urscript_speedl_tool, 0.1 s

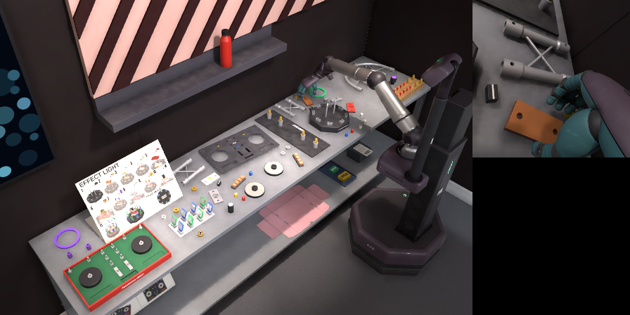R 420 1547 2280, -1 100 0, -97 -1 -25, 54, tips 15 12 124, 21 81 126, 4 81 125, -12 82 122, -28 84 110. Base. Camera 1588, -1 67 75, 100 1 0

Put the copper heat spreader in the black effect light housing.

speedl(in_tool([0.004, 0.001, 0.001, 0.00, 0.00, 0.00]), a=5)
rq_move(112)
set_thumb([0.000, 0.000, 0.000])
set_index([0.000, 0.000, 0.000])
set_middle([0.000, 0.000, 0.000])
set_ring([0.000, 0.000, 0.000])
set_little([0.000, 0.000, 0.000])
set_base([0.000, 0.000, 0.00])
